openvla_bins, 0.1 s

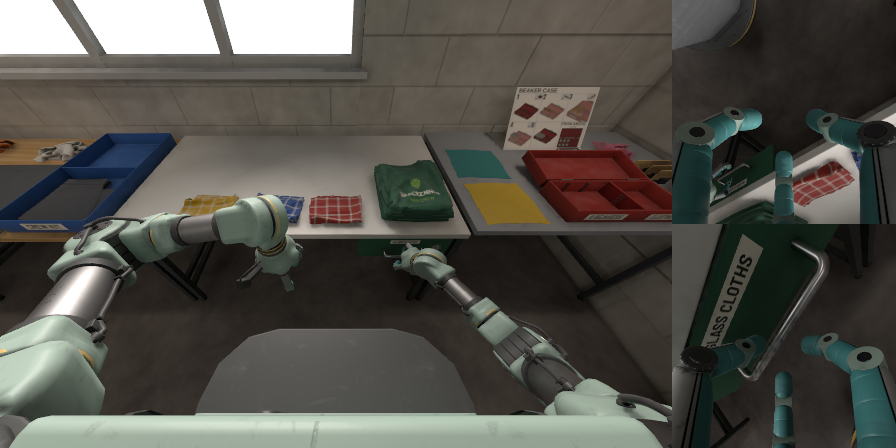R 273 139 887, 0 9 100, 1 100 -9, 38, tips 0 -27 147, 24 13 146, -23 13 147. L -130 123 580, 0 55 84, -99 -11 7, 48, tips 0 32 146, 28 -16 146, -28 -16 147. Base. Head 0 49. Camera 1503, 0 -66 -75

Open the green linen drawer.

128 128 132 128 128 128 69 128 128 128 128 128 128 128 128 128 128 128 128 128 128 128 85 128 128 128 128 128 128 128 128 128 128 128 128 128 128
